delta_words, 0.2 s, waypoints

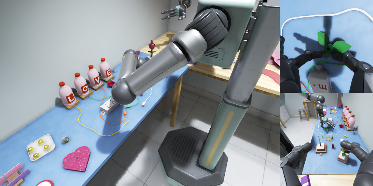R 241 378 1287, -54 25 -80, -83 -1 56, 60, tips 0 -40 137, 23 102 129, 0 38 139, -23 103 129. L -48 681 850, -12 94 31, 60 31 -74, 15, tips 0 19 129, 23 -90 138, 0 -14 131, -23 -94 136. Base. Camera 1492, -3 65 76, 100 4 0

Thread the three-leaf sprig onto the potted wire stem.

R right 1 tipaway 0 open 1t500500500i500500501m500500500r500499500 L down 9 tipaway 0 close 14t500497498i500500500m500504498r500499499 B500500500
